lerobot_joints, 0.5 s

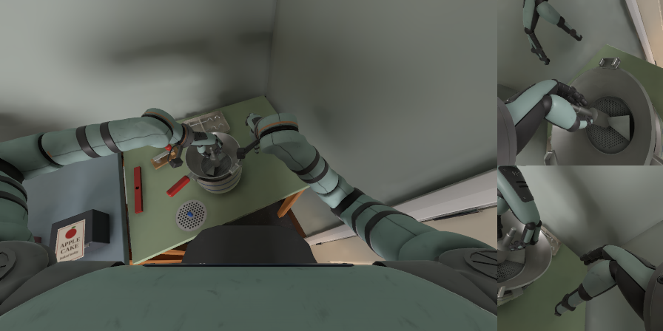R joints 36 12 -38 125 45 -123 81, 428 -12 234, 20 6 -98, 95 26 20, 81, tips 13 -10 103, 18 89 104, 3 90 105. L joints 52 64 -62 122 78 -53 25, 408 124 170, 4 -3 -100, -50 87 -4, 19, tips 13 -24 104, 21 -55 105, 6 -55 105. Torso joints 308. Base. Camera 94 1 640, 49 0 -87, 0 -100 0
{"right_j1.pos": 35.9, "right_j2.pos": 12.4, "right_j3.pos": -37.8, "right_j4.pos": 124.7, "right_j5.pos": 45.3, "right_j6.pos": -123.3, "right_j7.pos": 81.4, "right_grip.pos": 100, "right_thumb_x.pos": 12.7, "right_thumb_y.pos": -10.4, "right_thumb_z.pos": 103.3, "right_index_x.pos": 17.8, "right_index_y.pos": 89.0, "right_index_z.pos": 104.3, "right_middle_x.pos": 3.4, "right_middle_y.pos": 89.6, "right_middle_z.pos": 105.3, "left_j1.pos": 52.4, "left_j2.pos": 64.1, "left_j3.pos": -62.2, "left_j4.pos": 122.1, "left_j5.pos": 77.6, "left_j6.pos": -53.1, "left_j7.pos": 24.6, "left_grip.pos": 24, "left_thumb_x.pos": 12.5, "left_thumb_y.pos": -23.6, "left_thumb_z.pos": 104.5, "left_index_x.pos": 20.6, "left_index_y.pos": -55.0, "left_index_z.pos": 105.3, "left_middle_x.pos": 5.5, "left_middle_y.pos": -55.5, "left_middle_z.pos": 105.5, "t1.pos": 308.3, "forward.pos": 0.0, "left.pos": 0.0, "turn_left.pos": 0.0}

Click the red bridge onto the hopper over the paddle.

{"right_j1.pos": 35.9, "right_j2.pos": 12.4, "right_j3.pos": -37.8, "right_j4.pos": 124.7, "right_j5.pos": 45.3, "right_j6.pos": -123.3, "right_j7.pos": 81.4, "right_grip.pos": 100, "right_thumb_x.pos": 12.6, "right_thumb_y.pos": -10.3, "right_thumb_z.pos": 103.3, "right_index_x.pos": 17.8, "right_index_y.pos": 89.0, "right_index_z.pos": 104.3, "right_middle_x.pos": 3.4, "right_middle_y.pos": 89.6, "right_middle_z.pos": 105.3, "left_j1.pos": 59.4, "left_j2.pos": 68.4, "left_j3.pos": -60.2, "left_j4.pos": 125.7, "left_j5.pos": 87.3, "left_j6.pos": -57.4, "left_j7.pos": 26.5, "left_grip.pos": 39, "left_thumb_x.pos": 12.6, "left_thumb_y.pos": -16.4, "left_thumb_z.pos": 104.5, "left_index_x.pos": 19.9, "left_index_y.pos": -61.8, "left_index_z.pos": 105.4, "left_middle_x.pos": 5.5, "left_middle_y.pos": -61.9, "left_middle_z.pos": 105.5, "t1.pos": 308.3, "forward.pos": 0.0, "left.pos": 0.0, "turn_left.pos": 0.0}
